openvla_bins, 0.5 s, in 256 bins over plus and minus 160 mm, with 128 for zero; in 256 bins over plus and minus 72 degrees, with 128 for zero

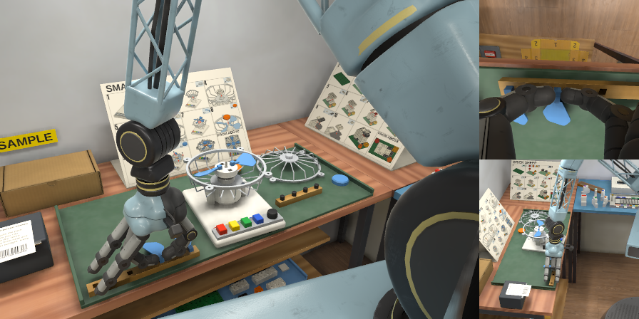R -164 208 765, -3 88 47, -86 21 -46, 6, tips 0 -17 157, 30 122 159, 0 12 159, -30 123 159. Camera 566, 1 -89 -46

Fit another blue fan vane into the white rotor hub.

128 127 128 127 129 128 0 128 128 128 128 122 133 128 127 128 128 120 134
